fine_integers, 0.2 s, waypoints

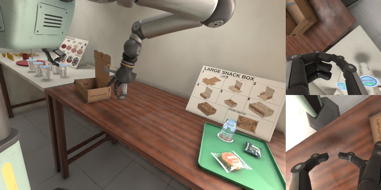R 302 -226 111, -9 20 -98, 79 61 6, 22, tips 0 -21 129, 23 102 129, 0 19 131, -23 103 129. L 540 283 145, 16 -27 -95, -28 91 -30, 0, tips 0 0 145, 23 -11 108, 0 -11 108, -23 -11 108. Base. Camera -305 -440 400, 91 14 -38, 20 -97 13
30153,-22618,11058,-12946,-26669,-2187,2199,0,-2067,12872,2303,10240,12941,0,1901,13069,-2303,10284,12888,53975,28336,14486,-4652,29518,-4406,0,0,35,14528,2303,-1116,10842,0,-1139,10841,-2303,-1054,10841,0,0,0

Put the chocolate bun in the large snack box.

28340,-27829,10707,-12507,-26581,-2122,2205,0,-2132,12925,2303,10232,12949,0,1863,13073,-2303,10291,12866,53981,28371,14469,-4656,29524,-4387,0,0,46,14524,2303,-1127,10834,0,-1128,10849,-2303,-1066,10834,10,3,-2
